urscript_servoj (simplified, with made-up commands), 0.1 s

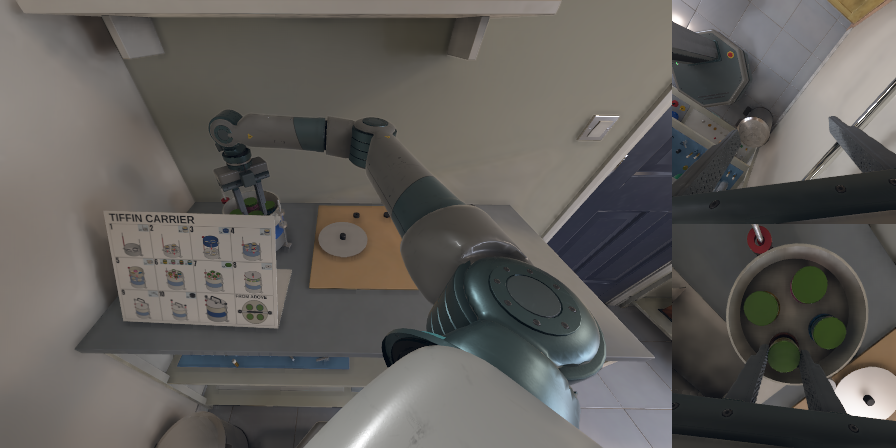R joints 91 39 -87 86 -89 94 53, 680 -262 1021, 0 0 -100, -11 -99 0, 45. L joints 61 128 -39 129 121 -99 11, 199 555 1193, 0 0 -100, 0 100 0, 128. Torso joints 729. Base. Head -45 41. Camera 114 -58 1462, 53 -53 -66, -70 -71 0
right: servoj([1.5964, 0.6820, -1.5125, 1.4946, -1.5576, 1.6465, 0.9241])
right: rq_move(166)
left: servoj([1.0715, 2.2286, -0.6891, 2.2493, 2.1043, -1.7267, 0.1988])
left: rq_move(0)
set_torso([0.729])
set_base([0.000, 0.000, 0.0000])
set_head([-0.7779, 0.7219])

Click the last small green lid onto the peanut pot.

right: servoj([1.5921, 0.6812, -1.5138, 1.4930, -1.5610, 1.6421, 0.9230])
right: rq_move(186)
left: servoj([1.0723, 2.2290, -0.6903, 2.2499, 2.1040, -1.7263, 0.1985])
set_base([0.000, 0.000, 0.0001])
